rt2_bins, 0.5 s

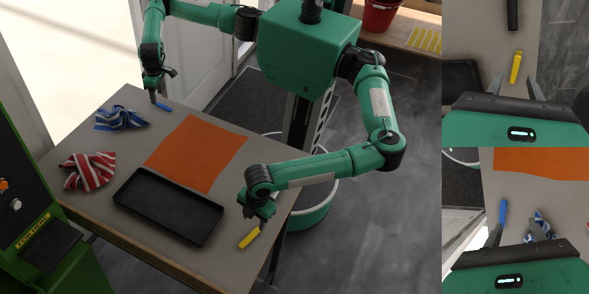R 465 -420 901, 0 0 -100, 93 37 0, 59. L 709 210 889, -1 0 -100, 10 100 0, 52. Base. Camera 1279 500 1941, -54 -39 -75, -59 81 0

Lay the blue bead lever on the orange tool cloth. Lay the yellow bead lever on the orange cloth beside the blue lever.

0 106 117 111 128 128 77 136 136 128 114 128 126 126 134 128 128 128
